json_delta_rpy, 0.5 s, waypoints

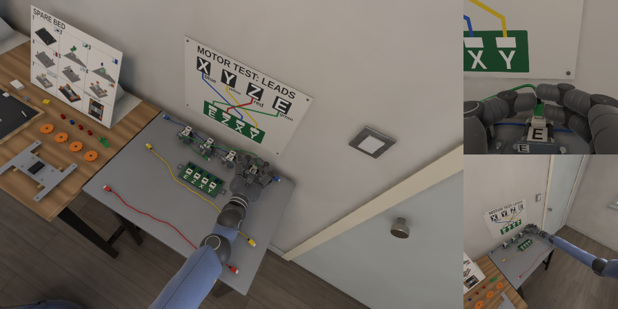R 1006 -508 84, 99 2 -10, 1 -100 -7, 2, tips 0 -17 159, 15 3 159, -15 14 161. Base. Camera 493 -522 838, 54 12 -83, 43 -89 15

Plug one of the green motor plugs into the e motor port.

{"arm": {"position": {"x": -0.8, "y": 0.2, "z": -0.2}, "rotation": {"roll": 0.0, "pitch": 0.1, "yaw": 0.0}, "grip": 0.00, "thumb": {"thumb_x": 0.0, "thumb_y": 5.8, "thumb_z": -3.3}, "index": {"index_x": 0.0, "index_y": -1.5, "index_z": -1.2}, "middle": {"middle_x": 0.0, "middle_y": -5.5, "middle_z": -2.3}}, "base": {"forward": -0.2, "left": 0.3, "turn_left": 0.0}}
